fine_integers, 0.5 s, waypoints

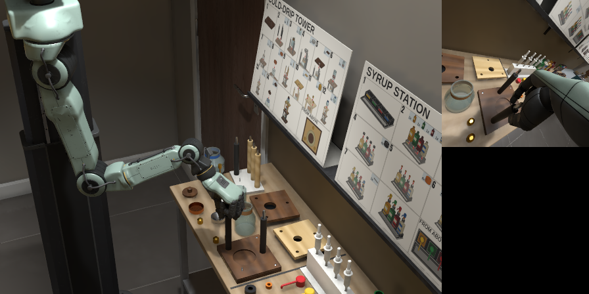R 312 461 169, 0 0 -100, 74 68 0, 12, tips 13 32 149, 27 75 150, 8 53 86, -14 49 76. Base. Camera 1899 -165 1520, -79 30 -54, 36 93 -1
31162,46089,16853,-12651,-28755,-5,1220,1346,3233,14879,2741,7475,15012,834,5252,8599,-1354,4884,7584,0,0,0

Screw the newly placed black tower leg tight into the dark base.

31179,46037,16901,-12646,-28741,-11,51,1630,5534,14687,2867,5203,14511,833,5247,8605,-1354,4981,7506,-17,0,-1
